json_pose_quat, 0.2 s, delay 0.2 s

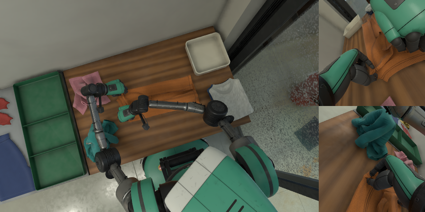R 434 215 17, -1 -1 -100, 1 100 -1, 0, tips 14 35 124, 17 49 125, 6 45 63, -10 43 56, -22 42 51. L 578 205 17, 1 -10 -99, 0 99 -10, 7, tips 15 -31 124, 15 -62 126, 6 -43 74, -10 -40 66, -22 -39 59. Base. Camera 268 96 1164, 16 -5 -99, -31 -95 0
{"right": {"position": [0.434, 0.215, 0.017], "rotation": [0.005, -0.003, -1.000, 0.005], "gripper": 0.000, "thumb": [0.014, 0.035, 0.124], "index": [0.017, 0.049, 0.125], "middle": [0.006, 0.045, 0.063], "ring": [-0.010, 0.043, 0.056], "little": [-0.022, 0.042, 0.051]}, "left": {"position": [0.578, 0.205, 0.017], "rotation": [0.005, 0.001, 0.999, -0.052], "gripper": 0.007, "thumb": [0.015, -0.031, 0.124], "index": [0.015, -0.062, 0.126], "middle": [0.006, -0.043, 0.074], "ring": [-0.010, -0.040, 0.066], "little": [-0.022, -0.039, 0.059]}, "base": [0.000, 0.000, 0.000]}

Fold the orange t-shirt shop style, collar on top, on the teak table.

{"right": {"position": [0.435, 0.215, 0.014], "rotation": [0.006, -0.003, -1.000, 0.005], "thumb": [0.017, 0.051, 0.119], "index": [0.020, 0.033, 0.117], "ring": [-0.011, 0.044, 0.055], "little": [-0.021, 0.041, 0.051]}, "left": {"position": [0.579, 0.212, 0.012], "rotation": [0.003, 0.001, 0.999, -0.053], "gripper": 0.000, "thumb": [0.015, -0.036, 0.125], "index": [0.016, -0.054, 0.125], "little": [-0.021, -0.039, 0.059]}}
